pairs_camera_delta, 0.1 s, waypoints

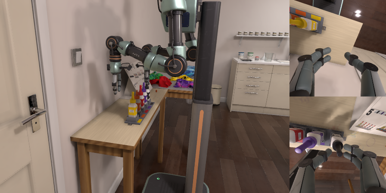R 14 -111 1554, -3 93 38, 3 -38 93, 29, tips 0 -24 145, 12 22 146, -12 22 146. L -148 -34 1085, -2 96 28, -2 28 -96, 34, tips 0 26 145, 12 -25 146, -12 -25 146. Base. Camera 513, 2 -96 -28

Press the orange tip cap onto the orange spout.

R: position x=+0 y=+0 z=+0 rotation rx=-0.3 ry=-0.1 rz=+0.2 grip=+1 thumb thumb_x=+0 thumb_y=+0 thumb_z=+0 index index_x=+0 index_y=+0 index_z=+0 middle middle_x=+0 middle_y=+0 middle_z=+0 | L: position x=+1 y=+0 z=-1 rotation rx=+0.2 ry=-0.2 rz=+0.7 grip=+1 thumb thumb_x=+0 thumb_y=+1 thumb_z=+0 index index_x=+0 index_y=+0 index_z=+0 middle middle_x=+0 middle_y=+0 middle_z=+0 | base forward=+1 left=-1 turn_left=+0.0
